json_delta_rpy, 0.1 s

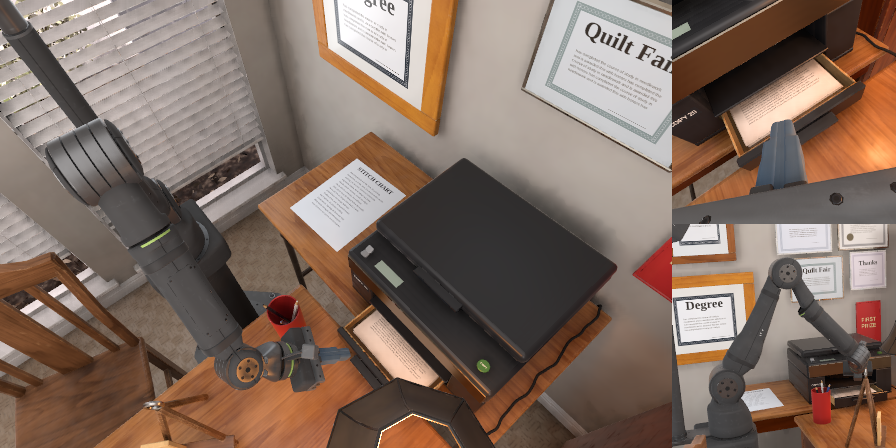R 562 147 155, 30 75 -58, 93 -37 0, 0. Camera 808 29 1025, -48 29 -83, 62 78 -9

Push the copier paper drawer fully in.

{"arm": {"position": {"x": 7.4, "y": -5.8, "z": -20.3}, "rotation": {"roll": -0.2, "pitch": 0.3, "yaw": -0.1}}}
